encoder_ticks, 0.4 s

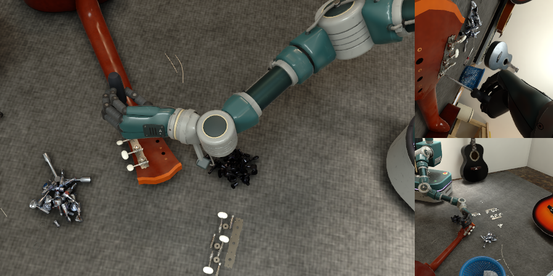R joints 26 43 -33 67 146 61 -161, 588 -572 142, -8 -97 -25, 100 -9 3, 18, tips 3 28 123, 21 60 125, 4 63 126, -13 64 123, -26 59 109. Torso joints 8. Camera 823 -87 1004, -34 -33 -88, -80 60 8
2349,2542,1674,2805,3708,2737,217,18,3,28,123,21,60,125,4,63,126,-13,64,123,-26,59,109,8

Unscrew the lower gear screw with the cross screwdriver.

2228,2664,1669,2890,3589,2506,402,4,9,51,116,20,51,122,5,55,122,-12,60,122,-26,58,109,8
